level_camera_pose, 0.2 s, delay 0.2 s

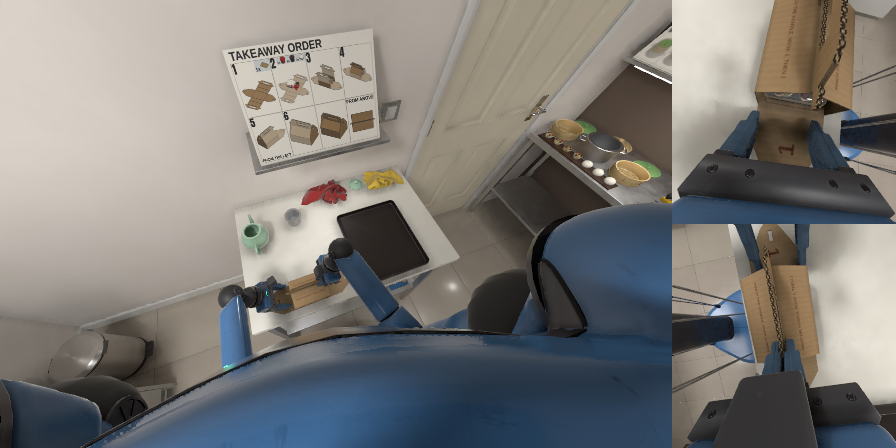R -57 816 252, -32 94 -12, -35 0 94, 8. L -201 886 213, 54 82 21, 36 0 -93, 67. Base. Camera 906, 0 85 52, 100 0 0
R486704313468594488465500594008 L450722303554582521536500407067 B500500500

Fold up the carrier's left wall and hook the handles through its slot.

R485704314468594488465500594007 L450723303553582520536500407068
